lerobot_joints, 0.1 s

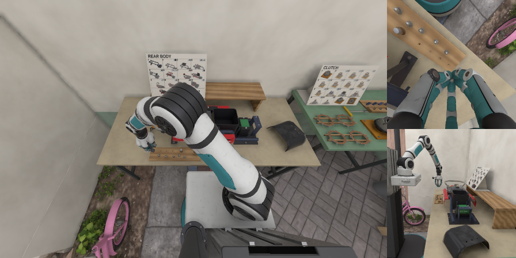R joints -57 41 98 0 40 -18, 366 468 149, 0 1 -100, 26 96 1, 8, tips 0 -11 146, 12 -4 146, 7 10 147, -7 9 146, -10 -3 146. Torso joints 713. Base. Head 0 57. Camera 11 190 906, 54 0 -84, 0 -100 0
{"j1.pos": -56.7, "j2.pos": 40.8, "j3.pos": 98.4, "j4.pos": 0.3, "j5.pos": 40.1, "j6.pos": -18.3, "grip.pos": 5, "thumb_x.pos": 0.0, "thumb_y.pos": -11.4, "thumb_z.pos": 146.4, "index_x.pos": 12.1, "index_y.pos": -4.2, "index_z.pos": 146.3, "middle_x.pos": 7.3, "middle_y.pos": 10.3, "middle_z.pos": 146.6, "ring_x.pos": -6.6, "ring_y.pos": 9.2, "ring_z.pos": 146.4, "little_x.pos": -10.3, "little_y.pos": -3.5, "little_z.pos": 146.2, "t1.pos": 713.3, "forward.pos": 0.0, "left.pos": 0.0, "turn_left.pos": 0.0, "pan.pos": 0.1, "tilt.pos": 57.0}

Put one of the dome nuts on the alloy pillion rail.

{"j1.pos": -55.4, "j2.pos": 34.0, "j3.pos": 98.9, "j4.pos": 0.9, "j5.pos": 46.8, "j6.pos": -21.9, "grip.pos": 0, "thumb_x.pos": 0.0, "thumb_y.pos": -0.6, "thumb_z.pos": 139.6, "index_x.pos": -2.7, "index_y.pos": 1.9, "index_z.pos": 136.4, "middle_x.pos": -0.8, "middle_y.pos": -4.7, "middle_z.pos": 136.6, "ring_x.pos": 2.4, "ring_y.pos": -2.7, "ring_z.pos": 137.4, "little_x.pos": 3.6, "little_y.pos": 0.5, "little_z.pos": 137.3, "t1.pos": 713.2, "forward.pos": 0.1, "left.pos": 0.0, "turn_left.pos": 0.0, "pan.pos": 0.0, "tilt.pos": 57.1}
